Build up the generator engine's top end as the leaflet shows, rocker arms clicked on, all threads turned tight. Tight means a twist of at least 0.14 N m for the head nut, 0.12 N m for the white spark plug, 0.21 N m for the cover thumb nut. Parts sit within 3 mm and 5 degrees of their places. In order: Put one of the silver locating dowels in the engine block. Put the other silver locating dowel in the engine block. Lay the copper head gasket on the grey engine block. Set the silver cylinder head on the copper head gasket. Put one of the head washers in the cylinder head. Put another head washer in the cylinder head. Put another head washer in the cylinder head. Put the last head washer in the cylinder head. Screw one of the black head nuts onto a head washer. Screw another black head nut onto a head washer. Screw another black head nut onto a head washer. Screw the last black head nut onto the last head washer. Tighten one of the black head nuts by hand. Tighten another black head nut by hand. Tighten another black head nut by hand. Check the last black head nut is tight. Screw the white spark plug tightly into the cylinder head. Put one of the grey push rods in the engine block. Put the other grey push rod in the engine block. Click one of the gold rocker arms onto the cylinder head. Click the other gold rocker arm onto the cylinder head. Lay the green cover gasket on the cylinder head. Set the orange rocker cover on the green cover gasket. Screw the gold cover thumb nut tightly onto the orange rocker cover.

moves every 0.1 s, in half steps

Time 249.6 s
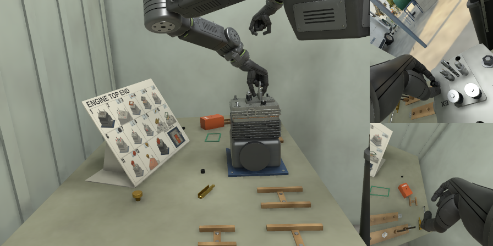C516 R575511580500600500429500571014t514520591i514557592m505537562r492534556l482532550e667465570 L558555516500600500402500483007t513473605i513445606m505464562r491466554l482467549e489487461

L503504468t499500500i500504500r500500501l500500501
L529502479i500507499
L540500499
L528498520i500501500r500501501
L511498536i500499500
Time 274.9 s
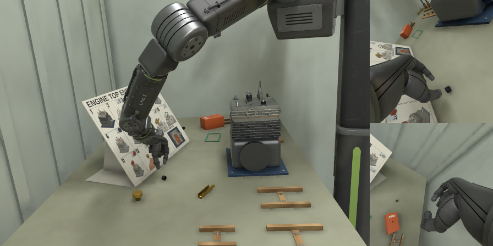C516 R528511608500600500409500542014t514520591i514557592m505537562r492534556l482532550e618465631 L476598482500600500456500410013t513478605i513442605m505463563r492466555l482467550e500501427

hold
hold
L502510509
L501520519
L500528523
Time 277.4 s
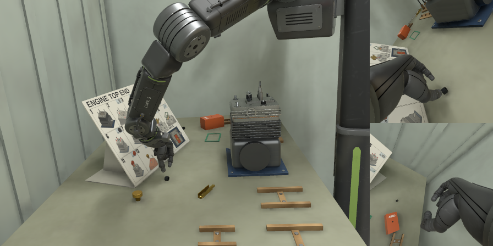C516 R528511608500600500409500542014t514520591i514557592m505537562r492534556l482532550e618465631 L480599480500600500456500410013t513478605i513442605m505463563r492466555l482467550e502501425

hold
hold
hold
hold
L502500499504500507500t500502500i500499500
L505502497508502515500
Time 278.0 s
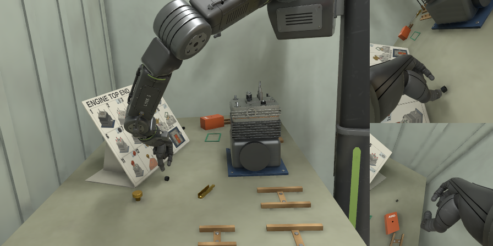C516 R528511608500600500409500542014t514520591i514557592m505537562r492534556l482532550e618465631 L480598479498600501456500410014t513479605i513442605m505463563r492466555l482467550e502500423

L509506496514502525500
L512508495517502530500
L512508493518500534500
L512508493519502536500
L512508493519502536500
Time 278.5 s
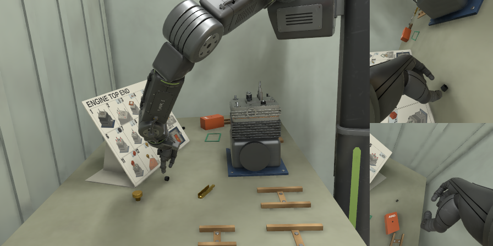C516 R528511608500600500409500542014t514520591i514557592m505537562r492534556l482532550e618465631 L481599478477597512455500411016t513480605i513441605m505463563r492466555l482467550e507501416

L512510493521502537500
L512510493521502537500
L510510493519500536500
L510510493519500536500e570548465
L510512493519500536500e581556469
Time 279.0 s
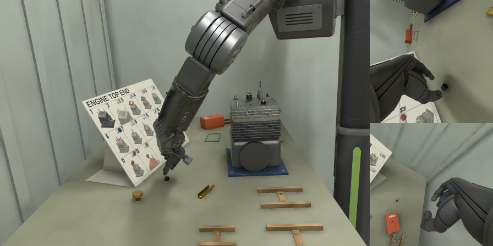C516 R528511608500600500409500542014t514520591i514557592m505537562r492534556l482532550e618465631 L482601478455586525453501412016t513480605i513441605m505463563r492466555l482467550e518507409

L510512493518502538500e590562473
L510512493520502539500e594564483
L508510492519500536500e604572494
L507512491518500534500e612578506
L500516492511498526500e597572517
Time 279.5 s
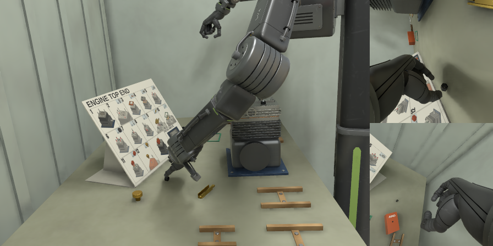C516 R528511608500600500409500542014t514520591i514557592m505537562r492534556l482532550e618465631 L483603478437569536452501412016t513480605i513441605m505463563r492466555l482467550e536520406

L496518493508498517500e568558525
L492520498504498509500e538542527
L488518505e517532528
L488520507e507526527
L488516507e501522525
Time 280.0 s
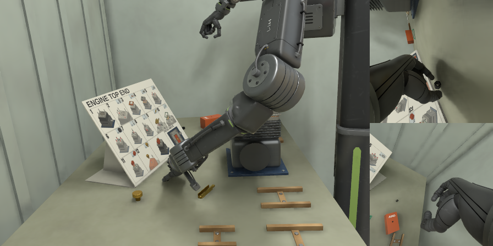C516 R528511608500600500409500542014t514520591i514557592m505537562r492534556l482532550e618465631 L481607478433564537452500412016t513480605i513441605m505463563r492466555l482467550e545529411

L492510506
hold
hold
hold
L502500499t500496500i500502500
Lt500494500i500504500
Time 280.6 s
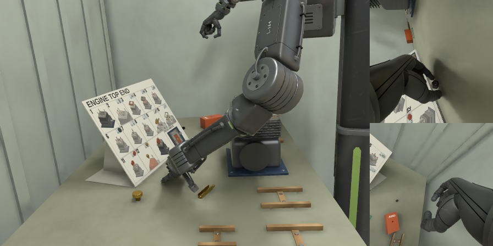C516 R528511608500600500409500542014t514520591i514557592m505537562r492534556l482532550e618465631 L480608479432564537453500412014t513479605i513442605m505463563r492466555l482467550e545531413

hold
Lt500495500i500504500
Lt500495500i500504500
Lt500495500i500504500
Lt500495500i500504500
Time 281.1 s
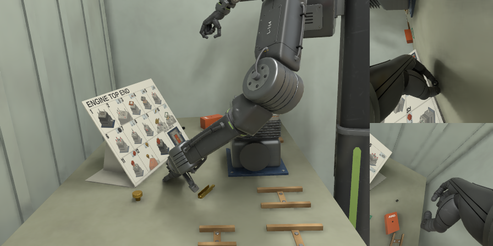C516 R528511608500600500409500542014t514520591i514557592m505537562r492534556l482532550e618465631 L480608479432564536453500412004t513472605i513447606m505463563r492466555l482467550e545531413

Lt500497499i500503499
Lt501493497i501508497m500500498r500500499l501499499
Lt501491497i501510497m500500497r500500497l501500498
Lt501491497i501508497
Lt501491497i501508498m500500497l501500498
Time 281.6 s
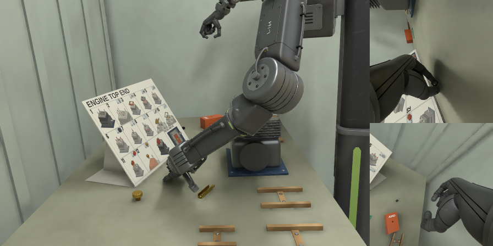C516 R528511608500600500409500542014t514520591i514557592m505537562r492534556l482532550e618465631 L480608479433564536453500412002t513471604i513449605m505463560r492466553l483467548e545531413

Lr500500498l501500498
Lm500500497r500500498
Lr500500498l500500498
hold
Lm500500498r500500498l500500498
hold
L502494499499500498500
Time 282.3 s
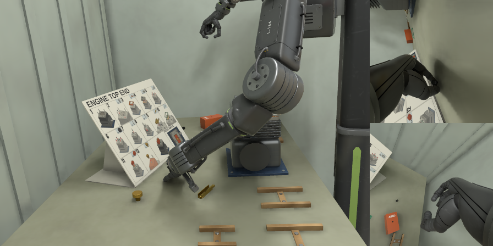C516 R528511608500600500409500542014t514520591i514557592m505537562r492534556l482532550e618465631 L480608479432564536453500412002t513470604i513449605m505463556r492466549l483467544e545531413

L503490497495500495500m500500498r500499498l500499499e496492491
L505488495493500488500e489484487
L505486495490500483500
L508486494488500476500m500499498r499499499l500499499
L510486494483500470500
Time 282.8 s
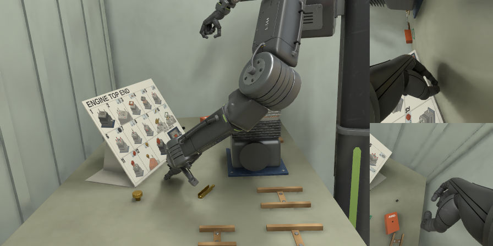C516 R528511608500600500409500542014t514520591i514557592m505537562r492534556l482532550e618465631 L481606478438571533452500412002t513470604i513449605m506463553r492465548l482466543e542527410

L511488491481500464500
L513490489478500459500
L513490489476500454500
L514492487474500453500
L514492485470500450500
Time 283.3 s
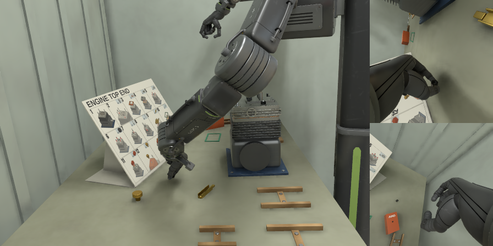C516 R528511608500600500409500542014t514520591i514557592m505537562r492534556l482532550e618465631 L484605477458588523452501412002t513470604i513449605m506462552r491465547l482465543e530519408

L516494486469500448500
L514496487469500446500
L514498487469500446500
L515498490471500448500t500493498r500499500
L515500490471500448500
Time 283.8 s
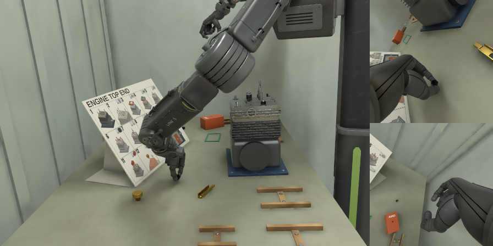C516 R528511608500600500409500542014t514520591i514557592m505537562r492534556l482532550e618465631 L488605473496600502452500412002t513470604i513449605m506462552r491465547l482465543e521518414

L515502492472500451500e460510555
L515504492474500453500e461510560
L512504493476500458500
L510504493477500463500
L510506493480500467500
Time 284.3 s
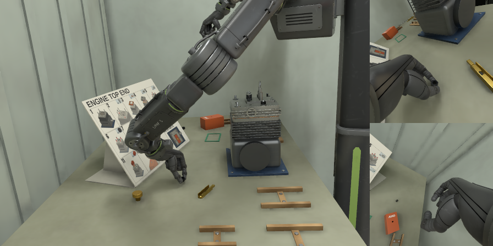C516 R528511608500600500409500542014t514520591i514557592m505537562r492534556l482532550e618465631 L492606471527595486452500412003t513471604i513449605m506462552r491464547l482465543e514520425

L510508494483500472500e476508556
L507510496489500480500e478504550
L505510497492500485500e482502541
Le490502528
hold
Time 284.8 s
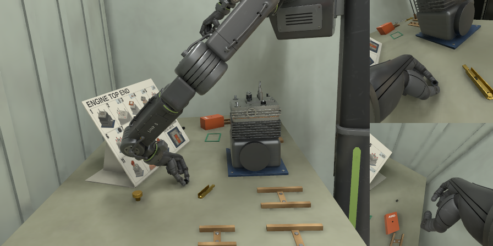C516 R528511608500600500409500542014t514520591i514557592m505537562r492534556l482532550e618465631 L493608470541589478453500412003t513470604i513449605m506462552r491464547l482465543e510521434

hold
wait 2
Lt500494498i501506498
Lt500498499i500502499
Lt500501500i500499500
Lt500502500i500499500
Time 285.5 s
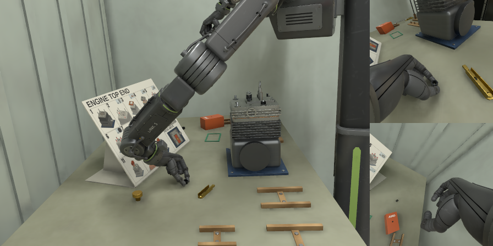C516 R528511608500600500409500542014t514520591i514557592m505537562r492534556l482532550e618465631 L493608470541588478453500412004t513471604i513448605m506462552r491464547l482465543e510521435

Lt500502500i500498500
Lt500503500i500498500
Lt500507500i500495500m500500501r500501501l500500501
Lt500508500i500494500m500501505r500501504l501502502
Lt499508500i499494500m500502506r500501503l500501504
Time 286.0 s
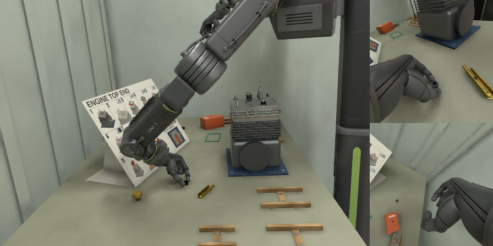C516 R528511608500600500409500542014t514520591i514557592m505537562r492534556l482532550e618465631 L493608470541588478453500412012t513477604i513443605m506462554r492465549l482466544e510521435

Li499495500m500501506r500501505l500501503
Lt499504501m500500505r500501504
Lt500499500i501500500m500500504r500501504l500500504
Lt500494500i501505500m500500501r500500501l501500502
Lt500493499i501507499m500500498r500499498l501500500
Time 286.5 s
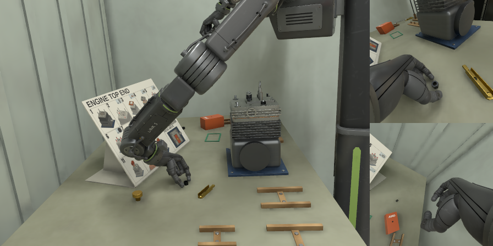C516 R528511608500600500409500542014t514520591i514557592m505537562r492534556l482532550e618465631 L493608470541588478453500412015t513480604i513441605m506464561r492466554l482467549e510521435

Lt500493499i500506499r500500497l501500498
Lt500494499i500506499m500500497r500500498
Lt499504501i499497501m500500502r500501502l500500501
Lt499504501i499497501m500500504r500500503l500500503
L501486498t499505501i499496501m500500502r500500502l500500501
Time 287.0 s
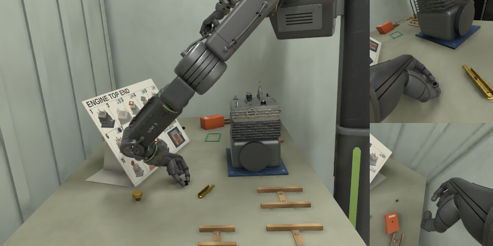C516 R528511608500600500409500542014t514520591i514557592m505537562r492534556l482532550e618465631 L493608470541588478453500412007t513474604i513445605m506464559r492466553l482467548e510521435

L501474498t500504501m500500502r500500502l500500502e489478478
L501464498501500502500t500502500r500500501e488470468
L502462499505502505500
L505468497508504515500
L507476498514508523500
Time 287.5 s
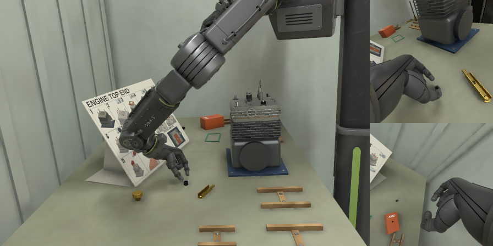C516 R528511608500600500409500542014t514520591i514557592m505537562r492534556l482532550e618465631 L493602470538590479452500412013t513479604i512443605m506464562r492466556l482467550e509516428

L509480496521510535500
L511482497527512543500
L511482497531512546500
L509482498530512542500
L507484498524510534500
